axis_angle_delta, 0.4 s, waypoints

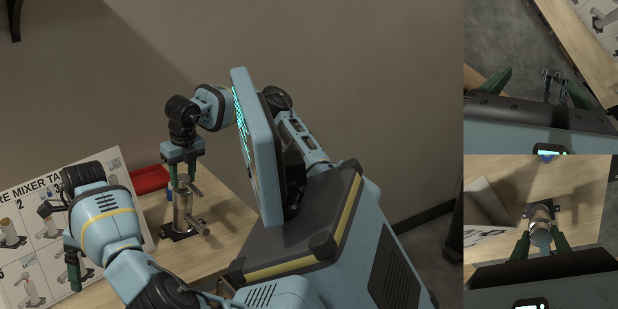R 492 -202 170, 0 0 -100, -59 -81 0, 43. L 484 286 257, 0 0 -100, 0 -100 0, 110. Base. Camera -88 1168 1157, 26 -81 -52, -94 -33 4

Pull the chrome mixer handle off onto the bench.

right position: -2.0 -0.9 3.3; rotation: 0.15 0.03 -0.99 0.8; gripper: 3.3
left position: 0.0 0.0 0.0
base: -0.1 0.0 0.0
